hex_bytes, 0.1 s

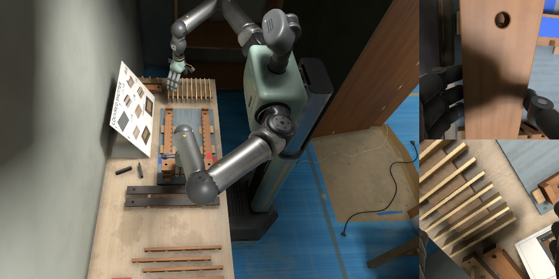R -69 1134 1218, 1 100 0, -45 0 -89, 126, tips 0 -75 145, 23 74 147, 0 74 147, -23 74 147. L -23 1194 712, -6 99 14, -6 -14 99, 55, tips 0 41 145, 23 -32 147, 0 -31 146, -23 -31 147. Base. Camera 1289, 7 81 59, 100 -9 0

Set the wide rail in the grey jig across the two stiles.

8008008008008008000008008008008008008008008008008008008007EE83184B8037FB83AAE6800800800800800800800800800800800800800800800
